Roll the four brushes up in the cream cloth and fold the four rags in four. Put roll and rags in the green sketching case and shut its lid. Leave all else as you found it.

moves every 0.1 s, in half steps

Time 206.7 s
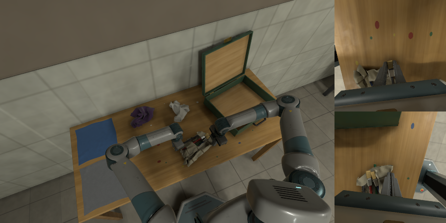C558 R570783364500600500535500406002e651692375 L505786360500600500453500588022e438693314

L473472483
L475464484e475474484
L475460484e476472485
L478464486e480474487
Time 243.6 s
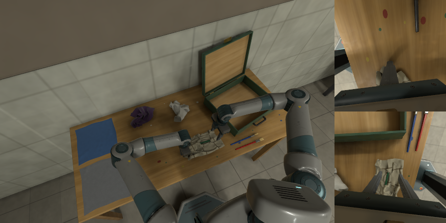C558 R571764373500600500535500406060e654680375 L516788351500600500465500594000e442696317

hold
hold
L497484496500500500510
L496466495501500498512
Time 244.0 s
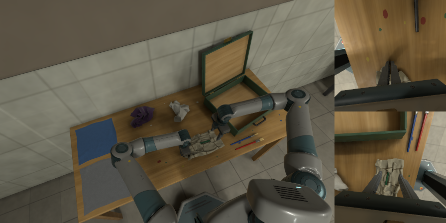C558 R571764373500600500535500406060e654680375 L516787351500600500465500594012e442696317

L491448495502500496500
L485440494503500490509
L476444494506500481500
L471454491510500469509
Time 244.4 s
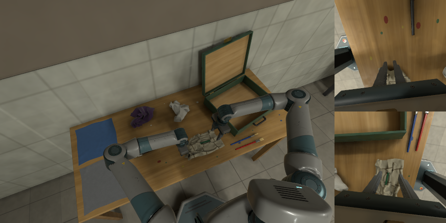C558 R571764373500600500535500406060e655680375 L514779350507600503465500594030e436691313

L466462491513500464500
L465464490515500460509e405502395
L465464490516500459500
L465464490516500459505
